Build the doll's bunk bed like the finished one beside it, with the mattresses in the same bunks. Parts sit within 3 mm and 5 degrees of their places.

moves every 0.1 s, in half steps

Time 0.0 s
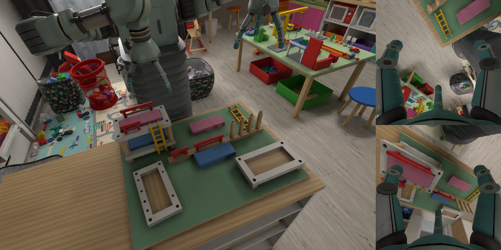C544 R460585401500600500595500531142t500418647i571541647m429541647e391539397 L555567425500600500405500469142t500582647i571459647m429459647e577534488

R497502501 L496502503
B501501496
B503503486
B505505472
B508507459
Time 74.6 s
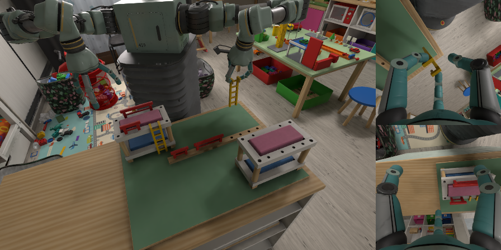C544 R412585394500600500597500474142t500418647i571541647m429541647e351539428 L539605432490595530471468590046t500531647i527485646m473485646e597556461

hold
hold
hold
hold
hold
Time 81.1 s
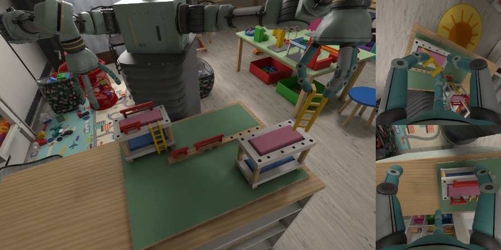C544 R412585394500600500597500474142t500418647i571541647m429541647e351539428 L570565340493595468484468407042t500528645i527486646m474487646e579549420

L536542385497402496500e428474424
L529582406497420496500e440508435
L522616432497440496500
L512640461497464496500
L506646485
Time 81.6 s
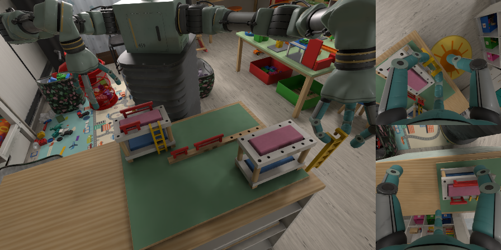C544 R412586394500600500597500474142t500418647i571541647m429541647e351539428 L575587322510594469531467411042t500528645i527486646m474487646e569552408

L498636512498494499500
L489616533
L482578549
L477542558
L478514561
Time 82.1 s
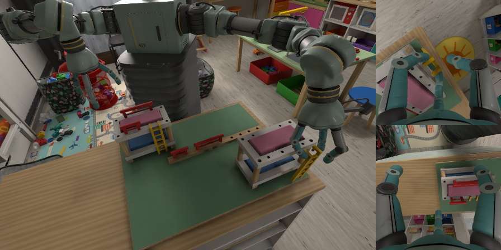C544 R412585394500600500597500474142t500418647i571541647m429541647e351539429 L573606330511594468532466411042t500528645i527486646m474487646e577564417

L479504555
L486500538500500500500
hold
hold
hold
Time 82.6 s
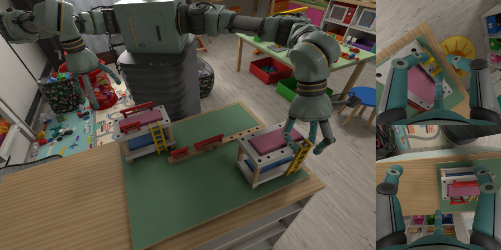C544 R412585394500600500597500474142t500418647i571541647m429541647e351539428 L571606336511594468532466411042t500528645i527486646m474487646e582564422

hold
hold
hold
hold
L501498503
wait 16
L496502507500502500500
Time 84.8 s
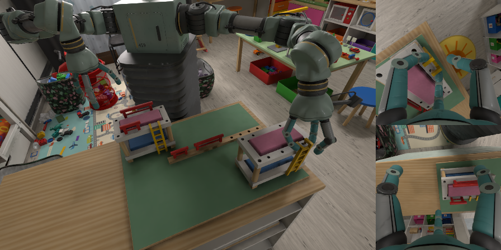C544 R412585394500600500597500474142t500418647i571541647m429541647e351539428 L571606336511594468532466411042t500528645i527486646m474487646e582563422

L495504509501504498500
L495508509
L496512507
L498510503
L498506503
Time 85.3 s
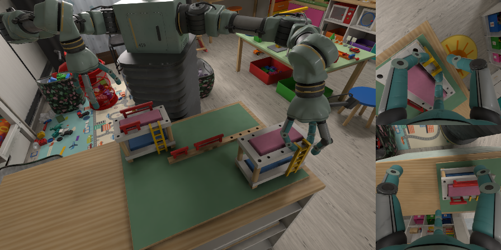C544 R412585394500600500597500474142t500418647i571541647m429541647e351539428 L571608337511594469530467411042t500528645i527486646m474487646e582564423

hold
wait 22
L499502502
L499504502t500502500i497500499m502499499
Lt500506501i502497500m497496500
Lt500510501i506495500m493494500
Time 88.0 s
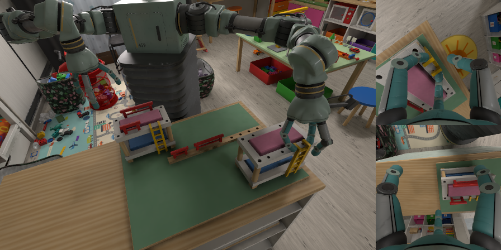C544 R412585394500600500597500474142t500418647i571541647m429541647e351539428 L570608337511594469530467411045t500530646i527485646m473486646e582564423

Lt500509501i507495500m493494500
Lm493495500
Lm494496500
L498498503m495496501
L492474507i501499501
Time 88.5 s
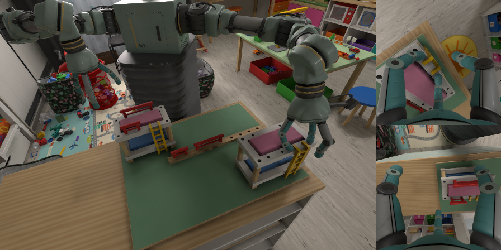C544 R412585394500600500597500474142t500418647i571541647m429541647e351539428 L570608337511594469530467411062t500539647i534481646m466481646e582564423

L482450513502500501500i500499501m497497501
L450444529505500503500m501500500
L416456549511500504500i499500500m502502500
L392482563516498504500
L382500569518498505500
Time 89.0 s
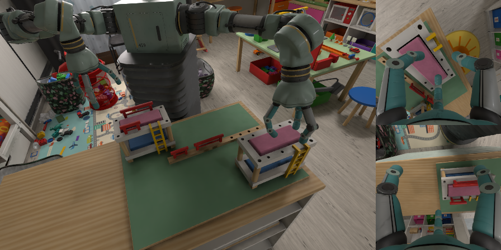C544 R412585394500600500597500474142t500418647i571541647m429541647e351539428 L558599344509596474531472409063t500539647i534480647m465480647e581561421

L380514573519498506500
L378516572518500508500
L380520573518500508500
L381522571517500507500
L383536570517498507500
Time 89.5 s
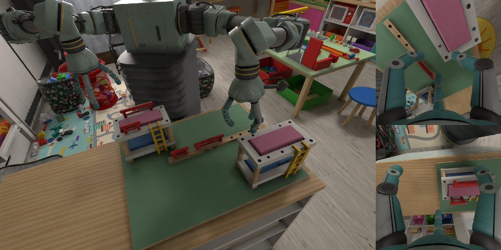C544 R412585394500600500597500474142t500418647i571541647m429541647e351539428 L531602360505599487533486406063t500539647i534480647m466480647e576562415

L388550566517498507500
L401574559515500506500
L415594551513500505500
L437614538510500503500
L455622528507500504500
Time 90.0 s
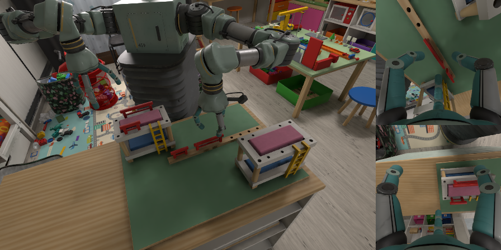C544 R412585394500600500597500474142t500418647i571541647m429541647e352539428 L509619372501600498534498406063t500539647i534480647m466480647e569573408

L474608518
L487586511
L495550504
L498522503500500500500
hold
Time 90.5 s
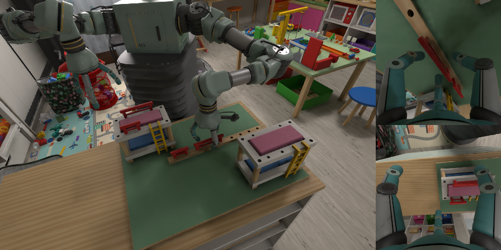C544 R412585394500600500597500474142t500418647i571541647m429541647e352539428 L506636374500600500533500406063t500539647i534480647m466480647e567582409

hold
hold
Lt500493500i495503500m505503500
Lt500496502i496503501m504502501
Lt500496502i496503501m504502501
Lt500496501i496503500m504502500
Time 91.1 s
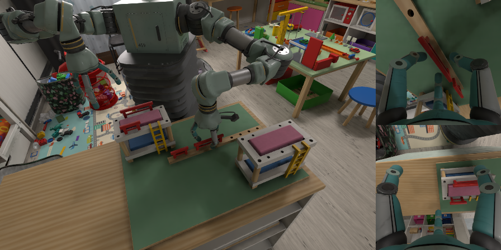C544 R412585394500600500597500474142t500418647i571541647m429541647e352539428 L506636374500600500533500406053t500534648i530483648m470483648e567582409

L499502502t500496502i495503500m505503500
Lt500495502i495503500m505503500
Lt500495501i495503499m505503499
Lt500493500i494503499m506503499
Lt500492499m505503499
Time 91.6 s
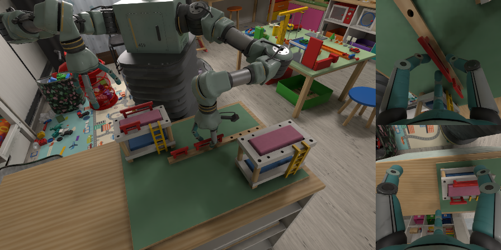C544 R412585394500600500597500474142t500418647i571541647m429541647e352539428 L506636374500600500533500406035t500525650i522487647m478487647e567582409

Lt500492499
Lt500491498
Lt500491498
Lt500492498
L499496502t500492498
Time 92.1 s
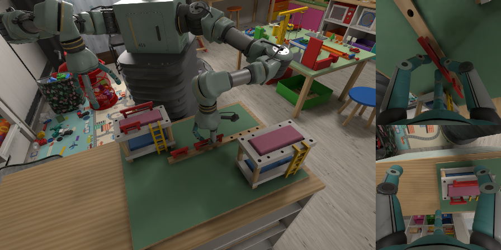C544 R412585394500600500597500474142t500418647i571541647m429541647e352539428 L506636374500600500533500406023t500512647i520488647m480488646e567582409

L499472502t500493498
L502444501t500491497i499501500m501501500
L519418495500500500500t500490496i499503500m501502500
L541402488502500501500t500490495i499505499m501504500
L564398479504500500500t500490495i499507499m502506500
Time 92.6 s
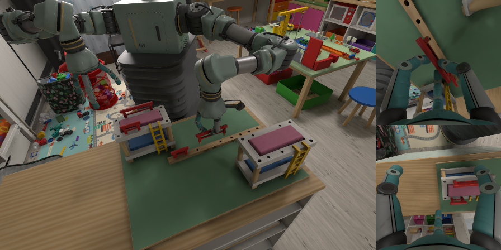C544 R412585394500600500597500474142t500418647i571541647m429541647e352539428 L511621373500600500533501406021t500507646i520486647m480486647e569575409

L579398473506500501500t500490494i498508498m502508499
L587402471506500501500i497509498m503509498
L590402470506500501500
L590402470506500501500
L590402470506500501500
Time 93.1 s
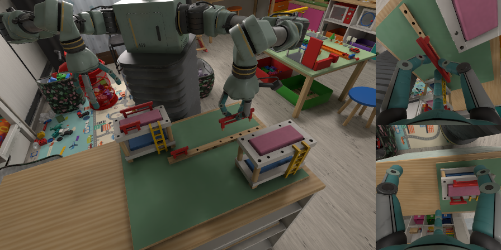C544 R412585394500600500597500474142t500418647i571541647m429541647e351539428 L531598365498600506533506406020t500508646i520488647m480487648e575561414

L593408469505500503500e507428513
L596426467505500503500e501426510
L590482470504500500500
L575540475503500499500
L549574486
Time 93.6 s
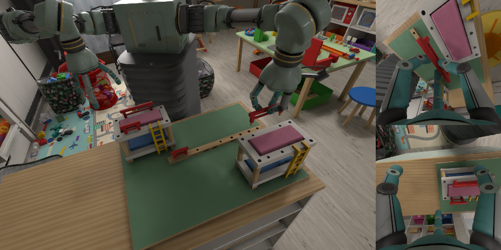C544 R412585394500600500597500474142t500418647i571541647m429541647e351539428 L550592358496599510534510406020t500508646i520488647m480487648e577551417

L524572495
L504546500500500500500
hold
hold
hold
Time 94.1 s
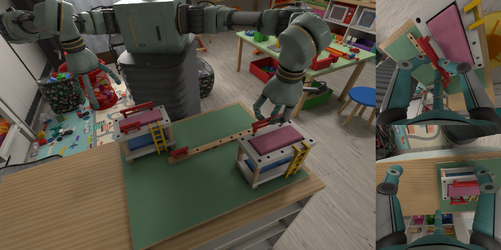C544 R412585394500600500597500474142t500418647i571541647m429541647e351539428 L552600358496599510533511406020t500508646i520488647m480487648e578555418

hold
hold
hold
L498502503
L498504503
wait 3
L496500503
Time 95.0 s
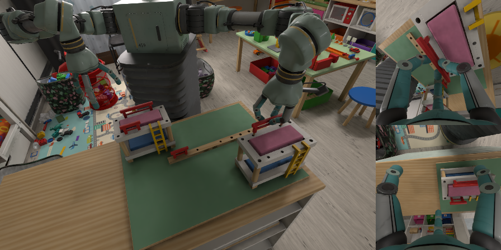C544 R412585394500600500597500474142t500418647i571541647m429541647e351539428 L552600358496599510533511406020t500508646i520488647m480487648e578555418

L495500504498498499500
L495506504
L498514503
L498518503
L499518502
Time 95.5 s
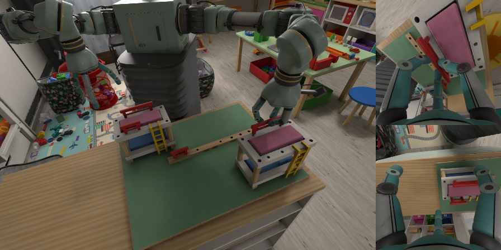C544 R412585394500600500597500474142t500418647i571541647m429541647e351539428 L552602358497600509534510407020t500508646i520488647m480487648e578556418

L498514503
hold
hold
hold
L499502502t500499499i500501499m500501499
L499504502t500499500i500501500m500501500
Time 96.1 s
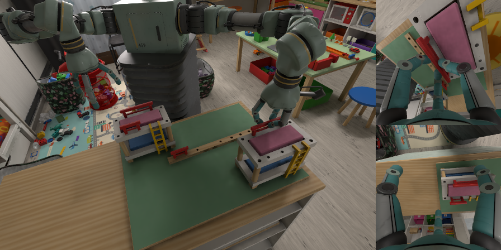C544 R412585394500600500597500474142t500418647i571541647m429541647e351539428 L552604358496600509534510407021t500508647i520488647m480487647e579557418

Lt500500499i501500500m499500500
Lt500501499i502499500m498499500
Lt500502499i503499500m497498500
Lt500503500i504498500m496498500
Lt500518500i510495499m491496499
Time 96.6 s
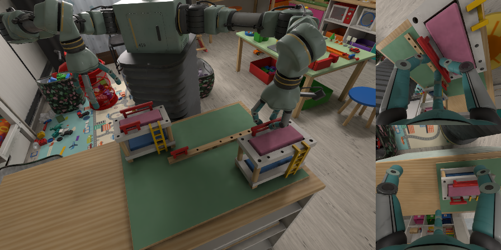C544 R412585394500600500597500474142t500418647i571541647m429541647e351539428 L552604358496600509534510407028t500512646i523486647m477485647e579557418

L498496503t500520500m491496499
L496470503t500515500i505498500m495499500
L486444504i499501500m501501500
L449440506497500501500i497502500m503502500
L406458512497500498500i497502500
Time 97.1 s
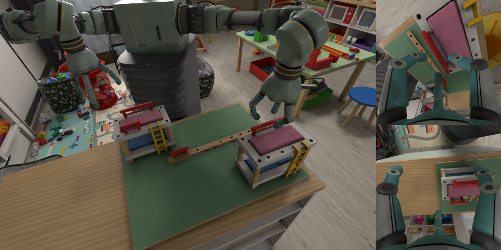C544 R412585394500600500597500474142t500418647i571541647m429541647e351539428 L549596358496600509534509407049t500531647i529483647m472484647e577554417

L370484515497502498500
L357500514495502497500
L352510516
L352516516494500499500
L353522517494500499500
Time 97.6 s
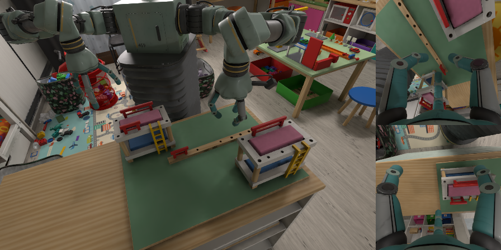C544 R412585394500600500597500474142t500418647i571541647m429541647e351539428 L518595361498600505534505406047t500531647i527484647m473484647e567555406

L356530516494500499500
L362548515
L370568515497500498500
L388592513497500498500
L406610512
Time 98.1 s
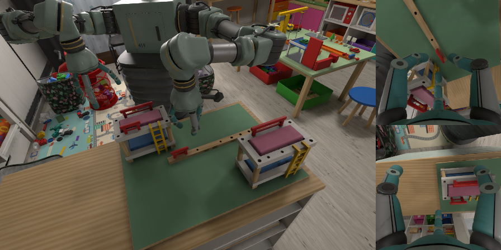C544 R412585394500600500597500474142t500418647i571541647m429541647e352539428 L489607363500600502534501406047t500531647i527484647m473484647e550563394

L431626510497500501500
L452630508497500501500
L474616506
L486592504
L495554502
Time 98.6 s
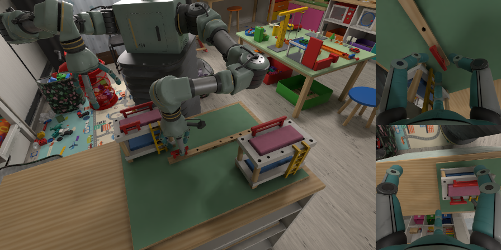C544 R412585394500600500597500474142t500418647i571541647m429541647e352539428 L478633364500600501534500406047t500531647i527484647m473484647e542580392

L499524502
hold
hold
hold
Lt500496502i496502501m504503501
hold
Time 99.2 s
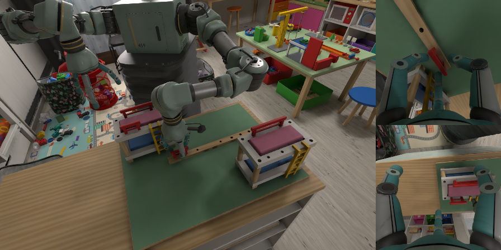C544 R412585394500600500597500474142t500418647i571541647m429541647e352539428 L478636364500600500534500406045t500530647i526485647m474485647e542582393

Lt500496501i496503500m505503500
Lt500495501i495503499m505503499
Lt500495501
Lt500495501
Lt500493500
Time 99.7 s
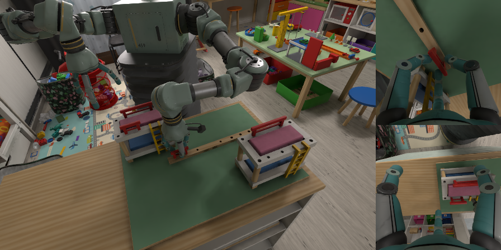C544 R412585394500600500597500474142t500418647i571541647m429541647e352539428 L478636364500600500534500406030t500523649i520488647m480489647e542582393

Lt500492499
Lt500491498
Lt500491497
Lt500491497
Lt500492497
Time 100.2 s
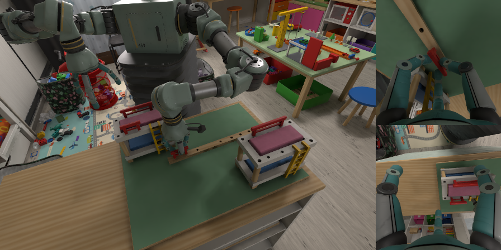C544 R412585394500600500597500474142t500418647i571541647m429541647e352539428 L478636364500600500534500406022t500511647i520488646m480488647e542582393

Lt500491497
L498496503t500491497i500502501
L499472502t500491496i500504500m500503499e494486494
L499444502t500491496i500507500m500506499e496468491
L505414498t500491495i499508498m501508498
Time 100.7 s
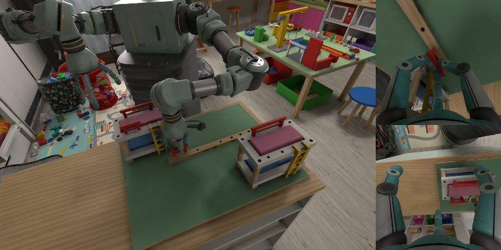C544 R412585394500600500597500474142t500418647i571541647m429541647e352539428 L478632364500600500534500406021t500507647i520486648m480486647e542580392

L516398495i498508497m502508498
L537394486
L558398477502500501500
L582412468503500502500
L599426461
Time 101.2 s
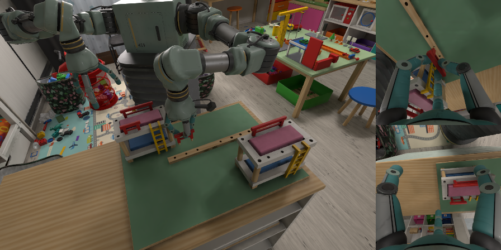C544 R412585394500600500597500474142t500418647i571541647m429541647e352539428 L488609360500600501534501406020t500507647i520487646m480487647e549565393

L613440457504502500500
L619448454504502500500
L621452451506500501500
L621452451
L621452451504500500500
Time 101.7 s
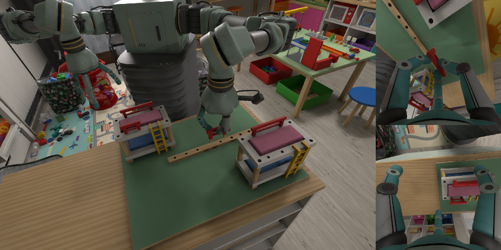C544 R412585394500600500597500474142t500418647i571541647m429541647e351539428 L514597349498600505533505406020t500508647i520487646m480487647e559554400

L623452452504500500500
L623456452504500500500
L622464453503500502500
L613500457502502501500
L598538463503502499500
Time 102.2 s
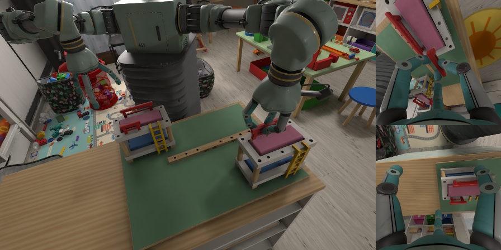C544 R412585394500600500597500474142t500418647i571541647m429541647e351539428 L542589338496600509533510406020t500508647i520487646m480487647e559545401

L564566476
L532570488
L509548500
hold
L497504505
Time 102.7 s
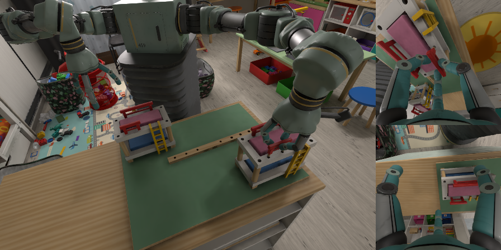C544 R412585394500600500597500474142t500418647i571541647m429541647e351539428 L551600334497599510533511406020t500508647i520487646m480487647e558550399

hold
hold
hold
L498502503
L499502506496498500500
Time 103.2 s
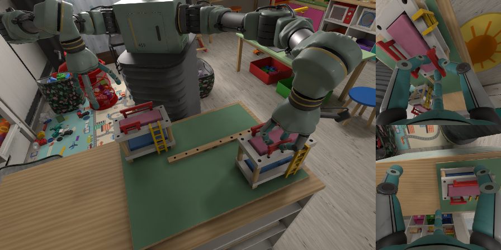C544 R412585394500600500597500474142t500418647i571541647m429541647e351539428 L551600334497599510533510406020t500508647i520487646m480487647e557550399

L498502508488496498500
L498506508486496497500
L498512508
L497516505496498500500
L496520503
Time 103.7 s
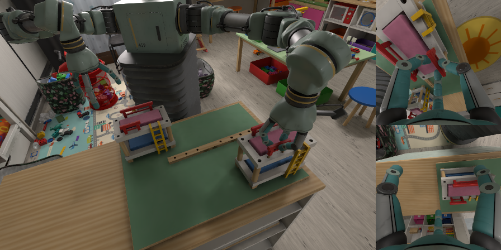C544 R412585394500600500597500474142t500418647i571541647m429541647e351539428 L551602335498600503535503406020t500508647i520487646m480487647e563553402

L496516503
hold
hold
hold
hold
